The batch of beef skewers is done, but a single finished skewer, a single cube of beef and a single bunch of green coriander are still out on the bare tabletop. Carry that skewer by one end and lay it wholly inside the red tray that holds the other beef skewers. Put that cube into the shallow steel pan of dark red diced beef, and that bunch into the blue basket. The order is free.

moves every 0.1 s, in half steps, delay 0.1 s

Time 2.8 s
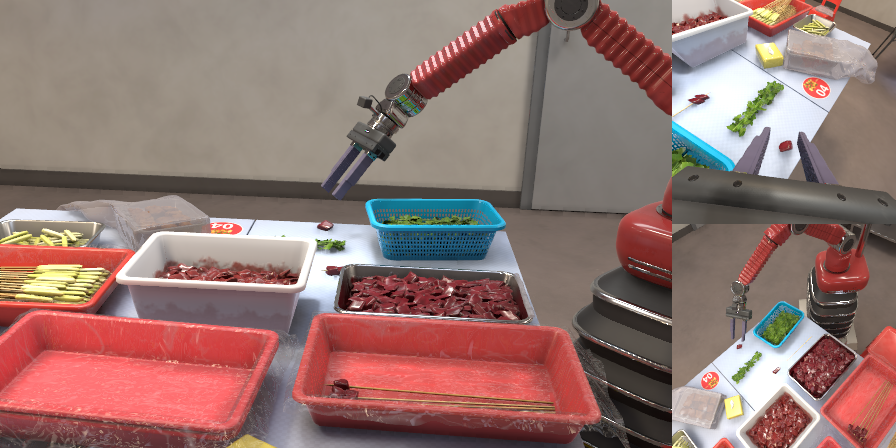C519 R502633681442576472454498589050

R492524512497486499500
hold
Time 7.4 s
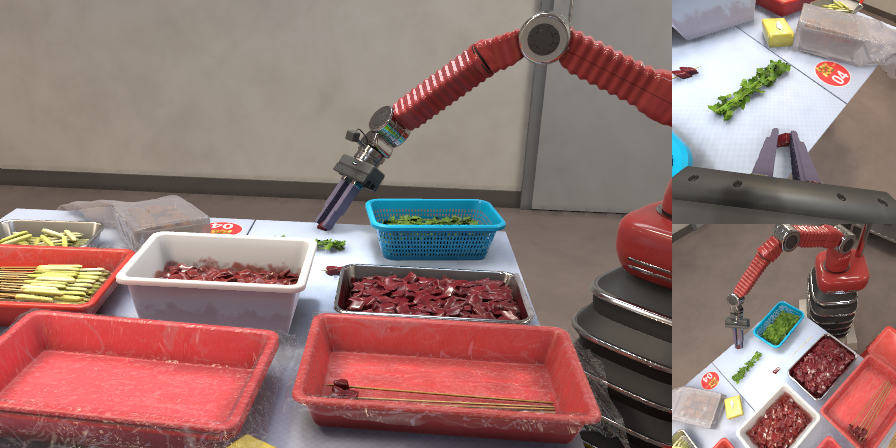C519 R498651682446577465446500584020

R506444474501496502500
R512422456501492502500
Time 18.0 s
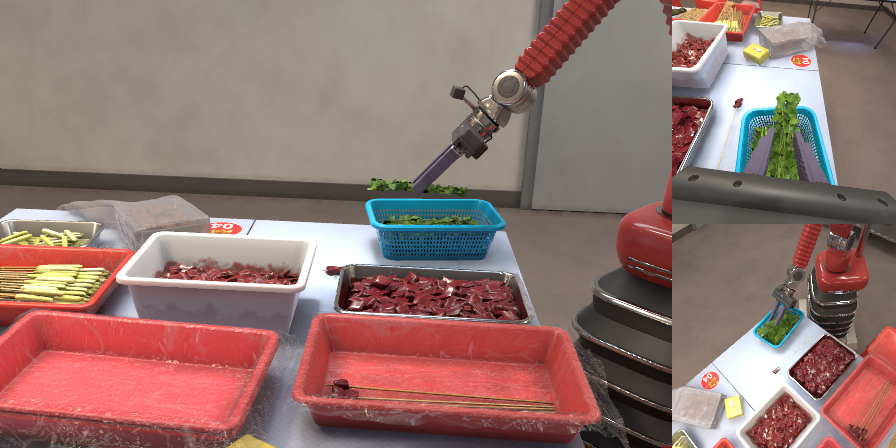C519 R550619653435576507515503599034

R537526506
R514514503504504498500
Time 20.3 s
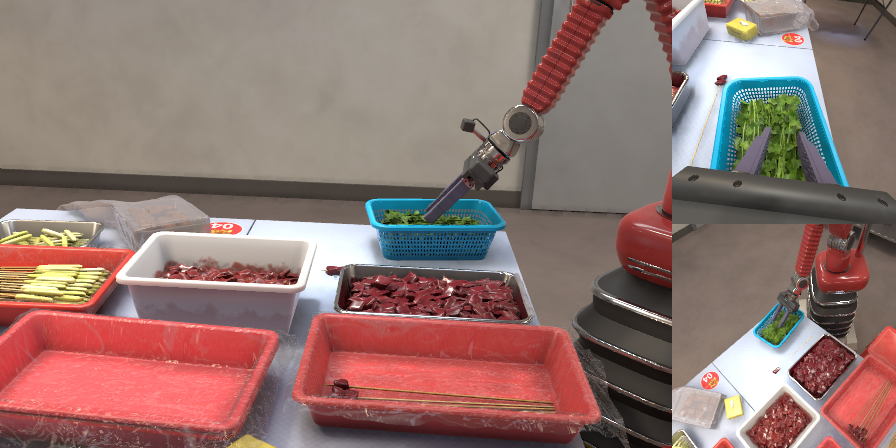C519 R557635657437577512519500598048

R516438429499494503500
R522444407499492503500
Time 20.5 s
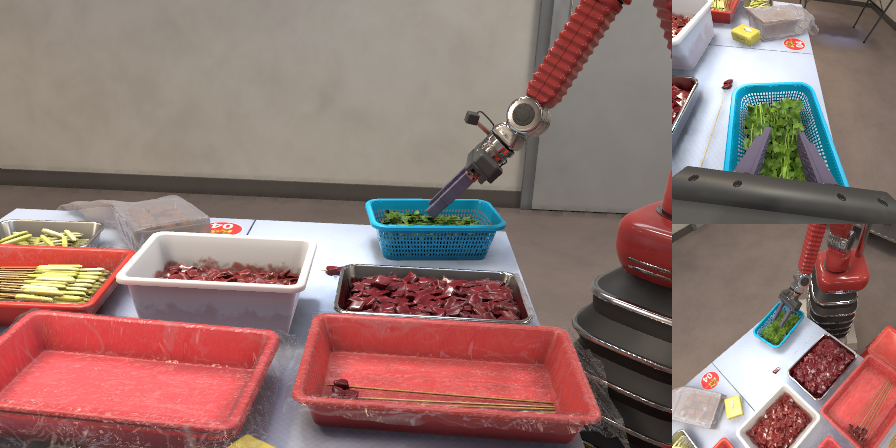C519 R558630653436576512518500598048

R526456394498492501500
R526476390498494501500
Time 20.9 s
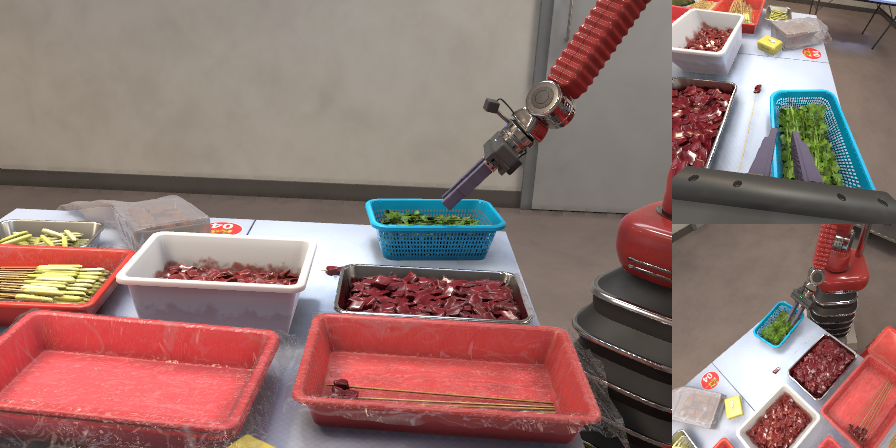C519 R563621633435575509514501599026

R521560414498494496500
R516584433500494496500
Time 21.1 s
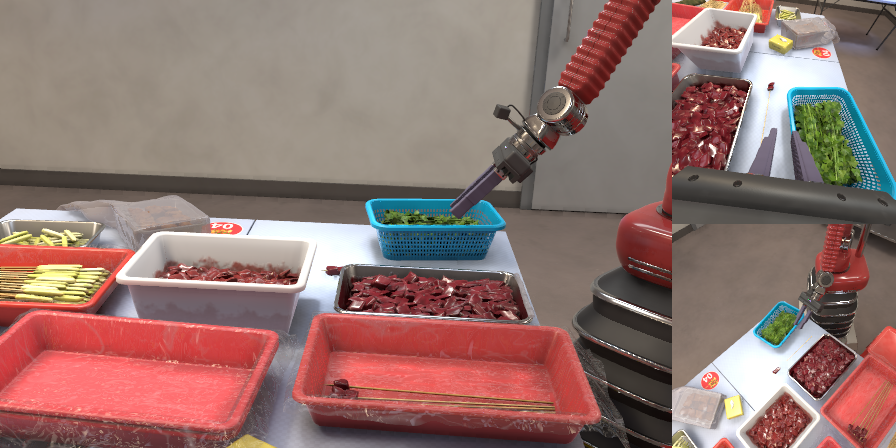C519 R566623622435575507512501599026

R512590452
R507576469500496500500
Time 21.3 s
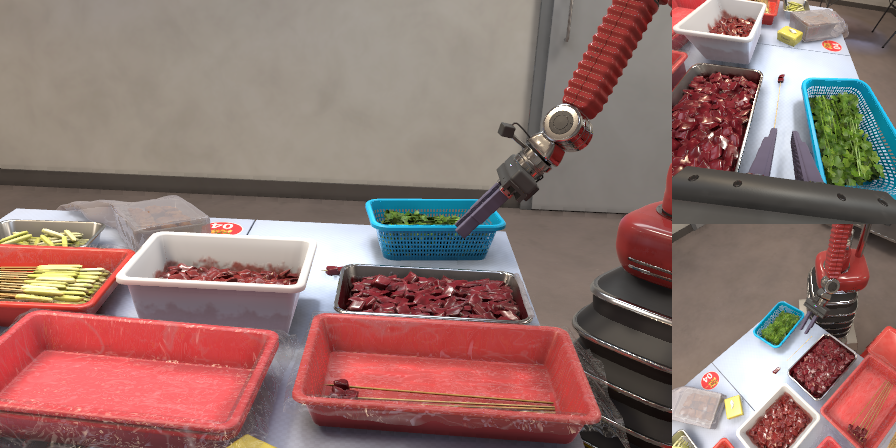C519 R567632615436576506510500599026

R505552481
R502524490
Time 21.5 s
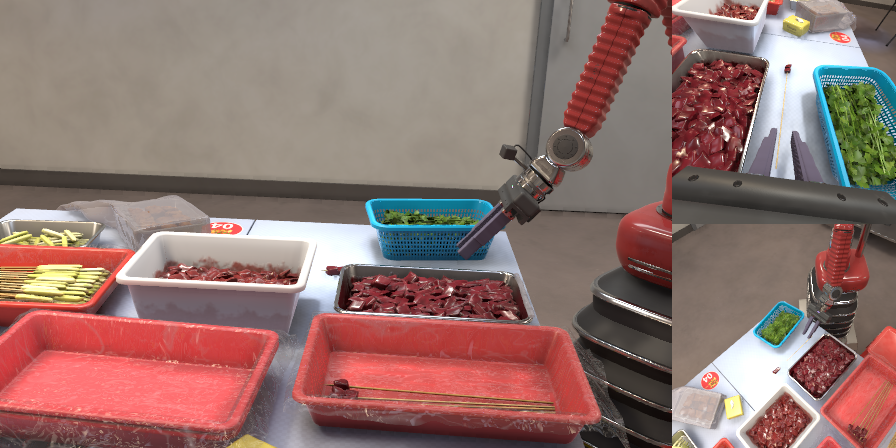C519 R568641612436576506509500600026

R501506497499498498500
R500498500
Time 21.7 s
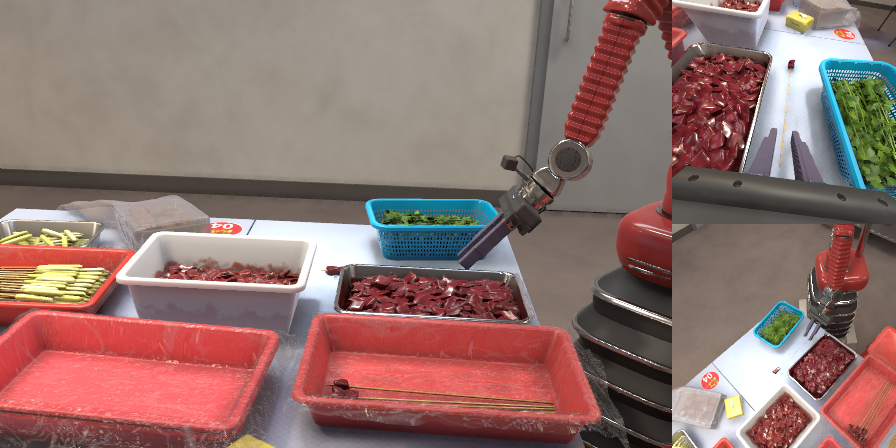C519 R569644610436576506509500600026

hold
hold
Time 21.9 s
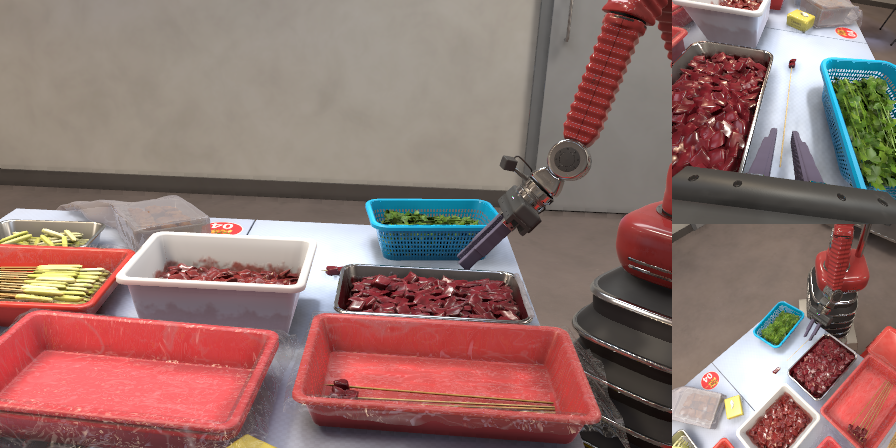C519 R569644610436577505508500600026

R503508501
R503520501499500498500
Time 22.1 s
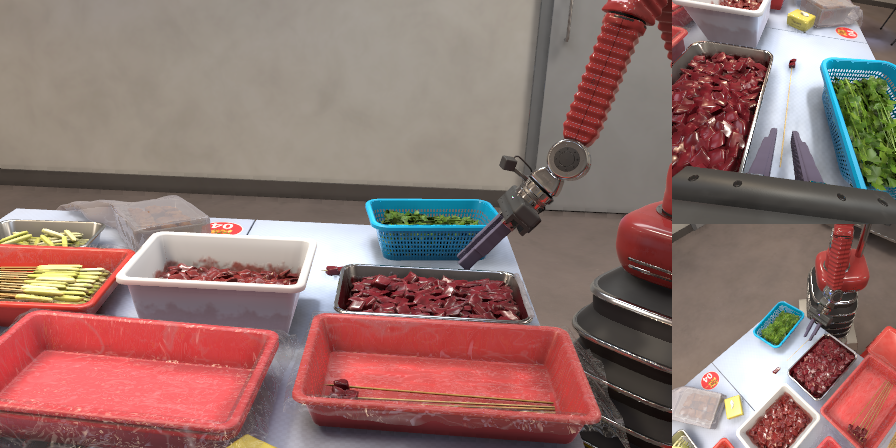C519 R569644610436577505508500600026

R501530502500500496500
R499530503500500496494
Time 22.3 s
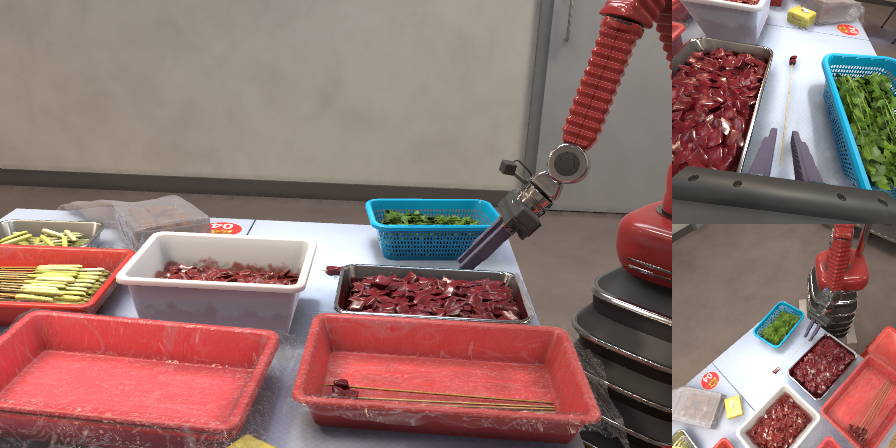C519 R569647610437577505508500600026

R500526500500500496500
R500518500498500496500
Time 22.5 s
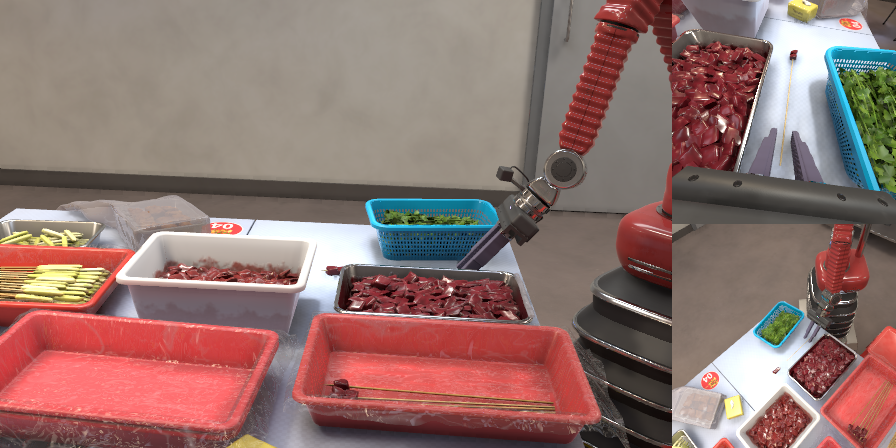C519 R569650611438578505508500600026

R500510500
hold
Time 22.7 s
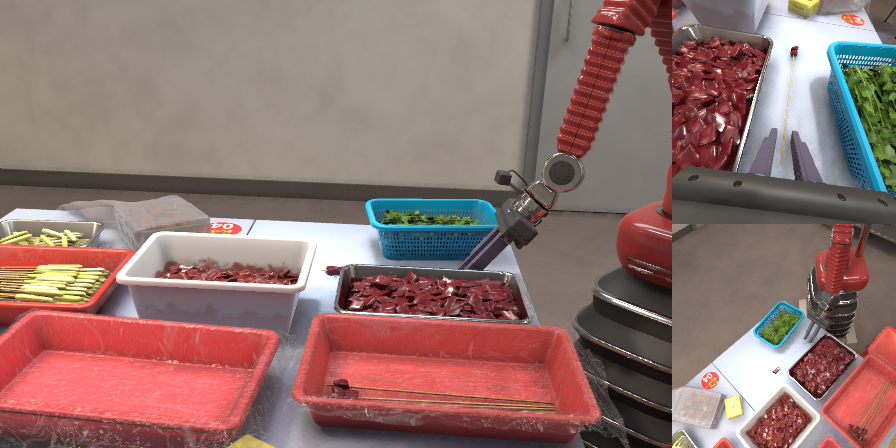C519 R569652611439579505508500600020

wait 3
R498502501500498500480
hold
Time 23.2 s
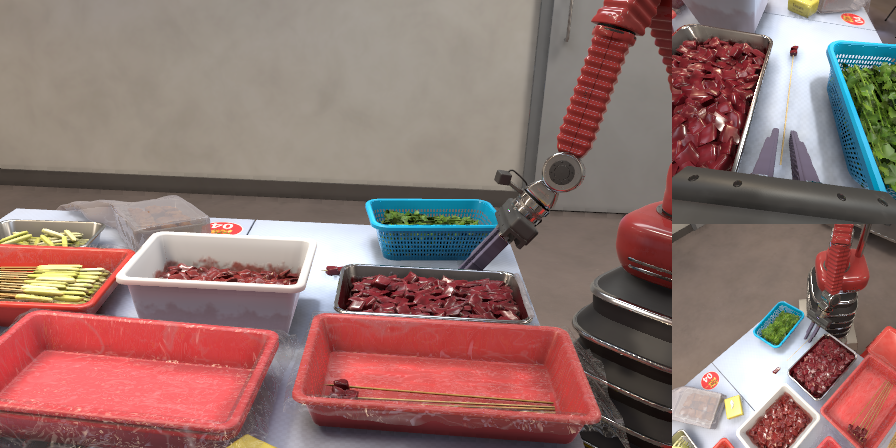C519 R569652611439579505508500600020

hold
hold
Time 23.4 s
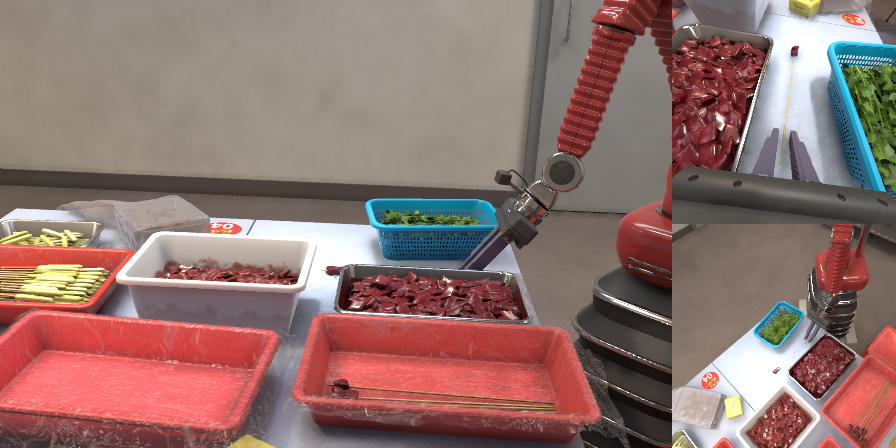C519 R569652611439579505507500600020

hold
R498502496
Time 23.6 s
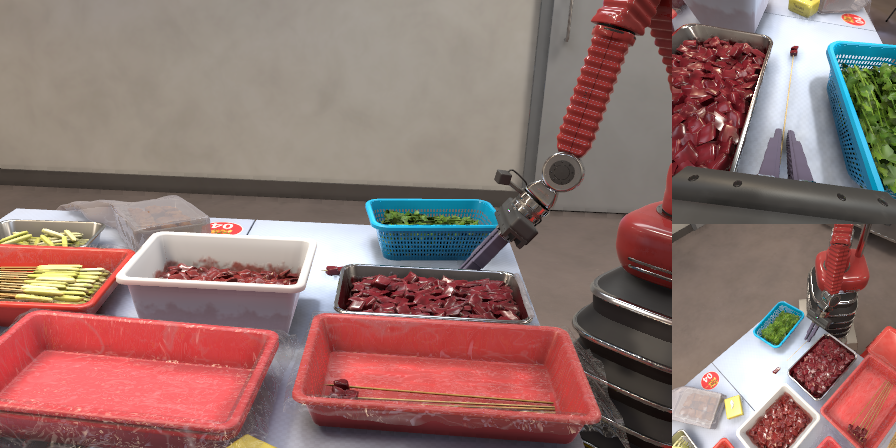C519 R569652611439579504507500600005

hold
hold
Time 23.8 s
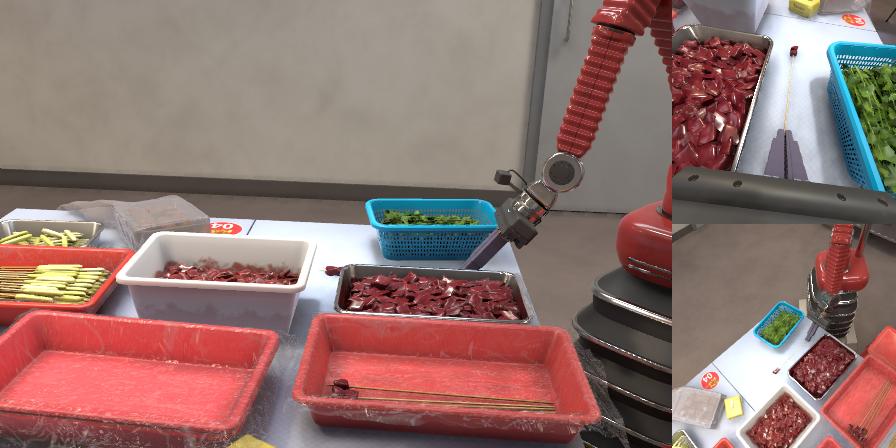C519 R569652611439579505507500600001

R504492498
R508476499497502499500
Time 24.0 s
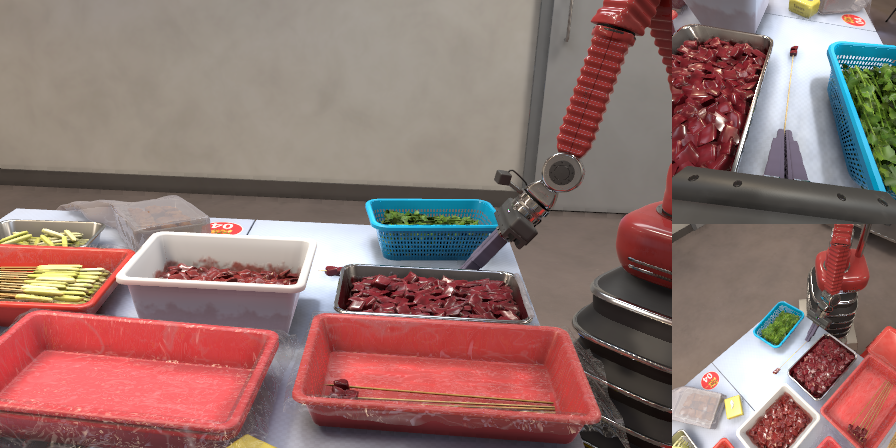C519 R569652611439579505507500600001

R517446495494504500500
R525416487490508502500
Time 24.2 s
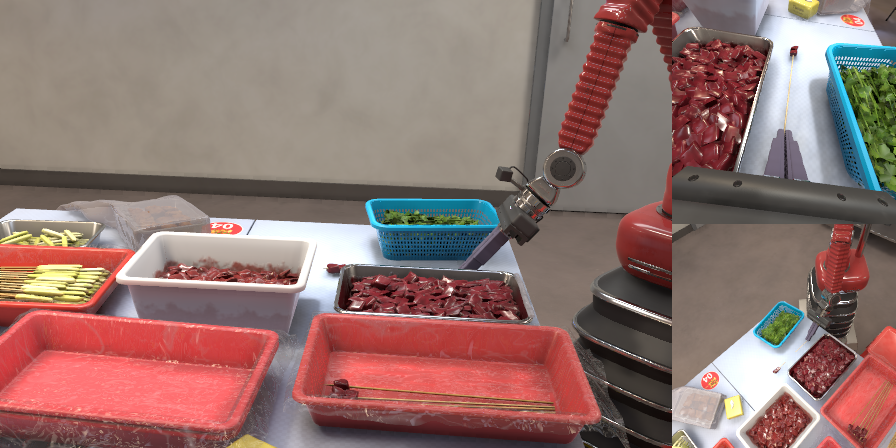C519 R570649610439579504508501600001

R527404467486508502500
R526410442484506502500
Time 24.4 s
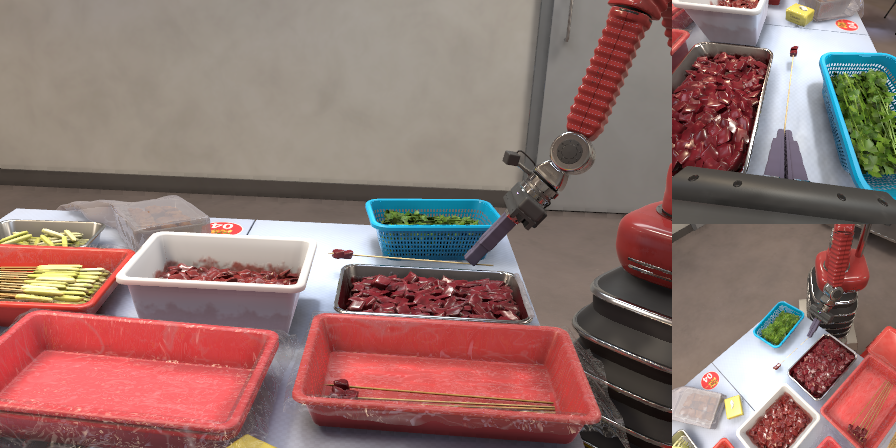C519 R573640609439579503511505599001

R519432414486500502500
R511458396492496501500
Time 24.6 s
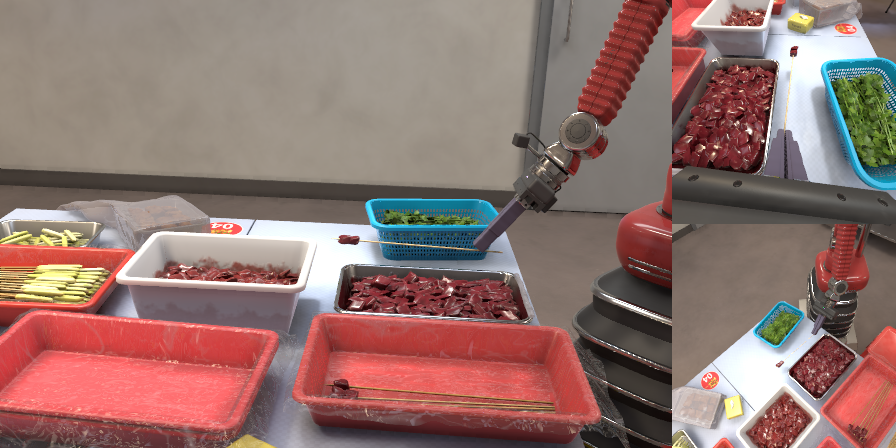C519 R575631602438578499513511599001

R502482384496494500500
R499496382
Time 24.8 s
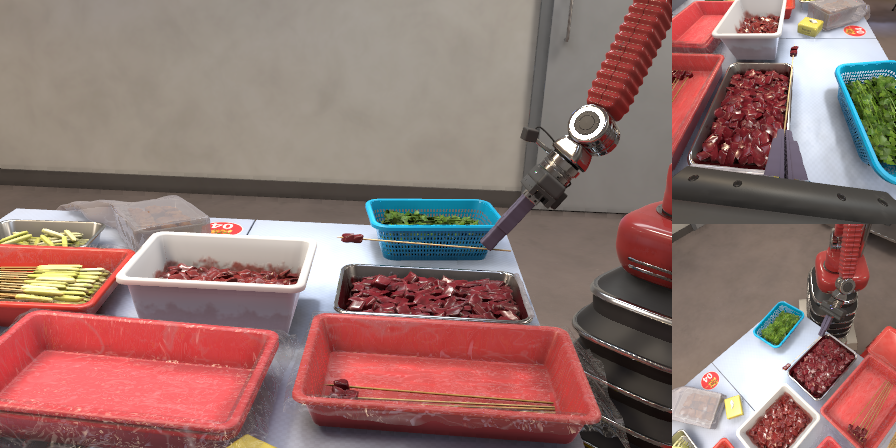C519 R576628591438578497511513599001

R497500382
R497500382502498499500
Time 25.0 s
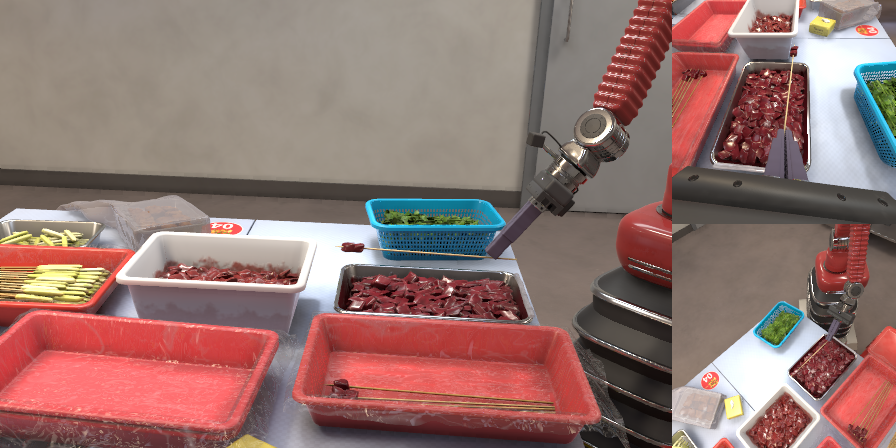C519 R576628579438578496510513599001

R497500382
R498502384502498499500
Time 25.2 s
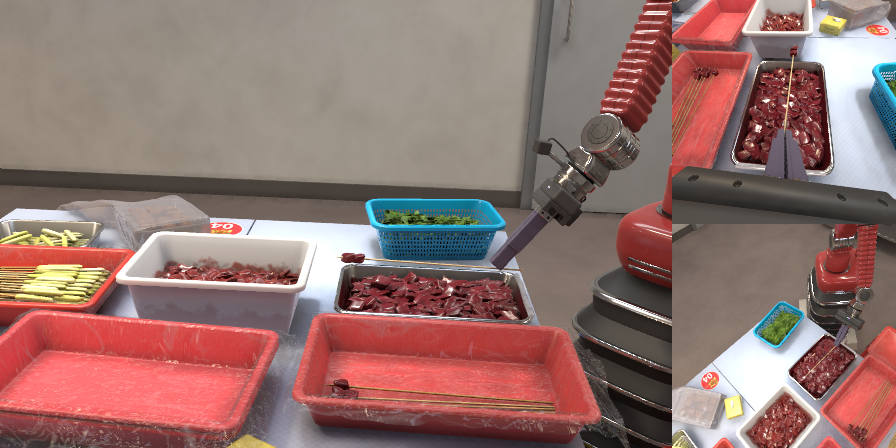C519 R576629567438579497510512599001

R498502384502500499500
R498500384504500500500
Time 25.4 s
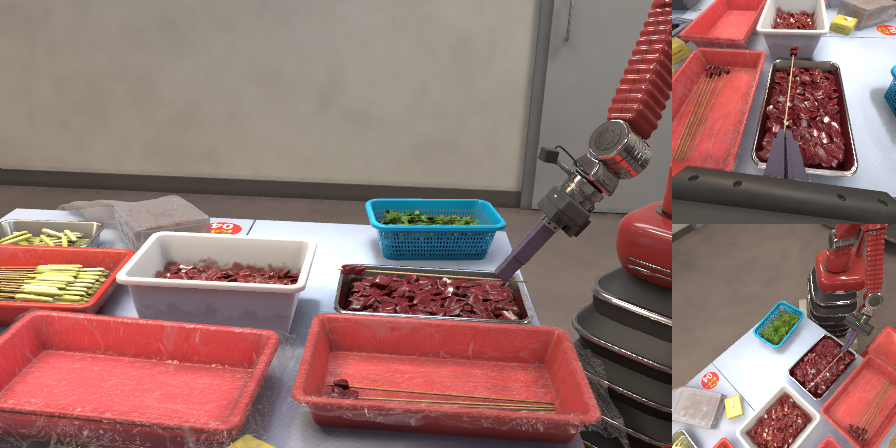C519 R576629555439579497510511599001

R498500384506500500500
R498500386508500499500
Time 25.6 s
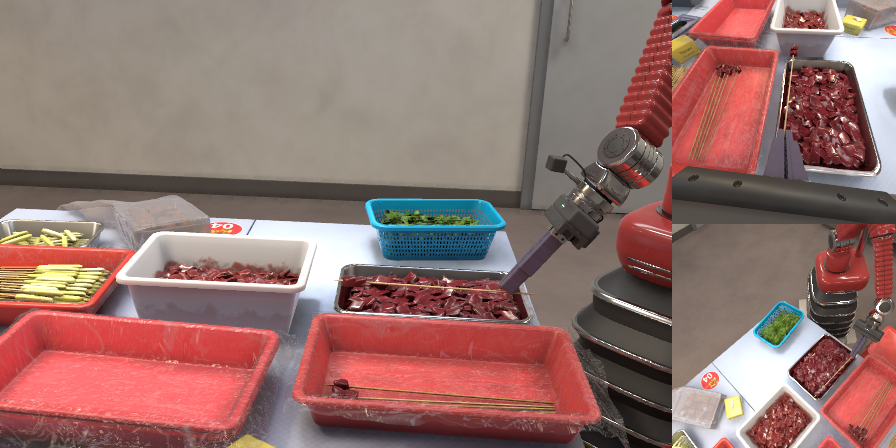C519 R576630544439579499510509599001

R496500387508500499500
R498500390509498501500
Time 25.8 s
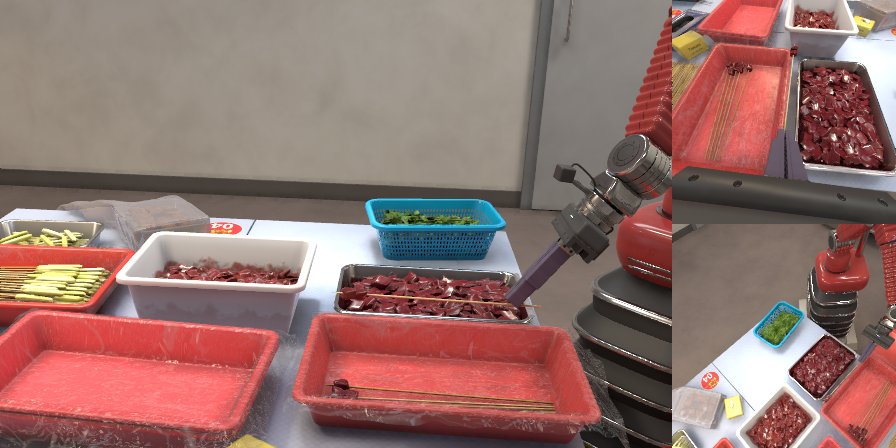C519 R575630532439580502511506599001

R498502406509498501500
R499500429
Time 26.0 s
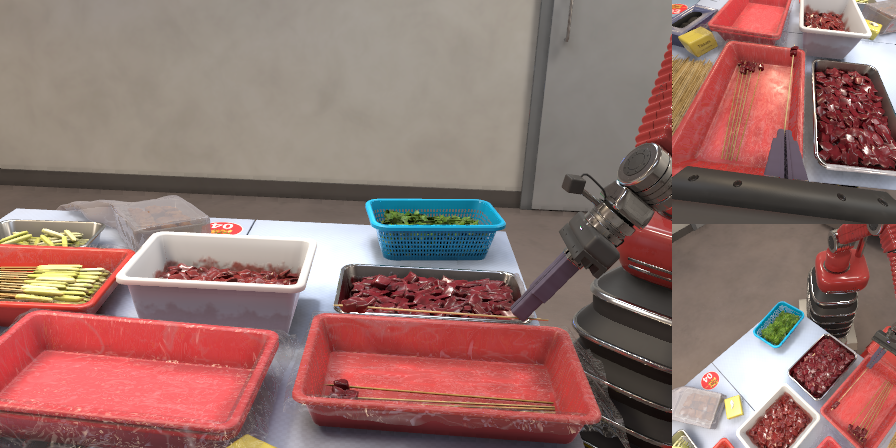C519 R575630521439579504510502599001

R498498458502498499500
R499496483
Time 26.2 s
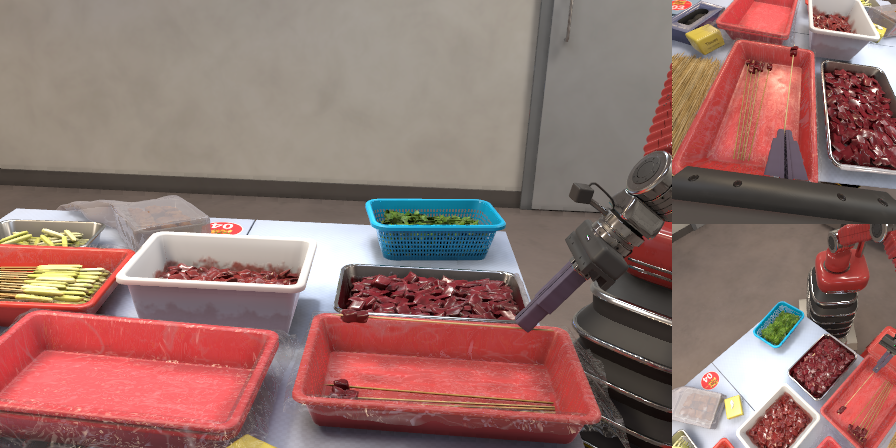C519 R575631515440579506510500599001

hold
hold
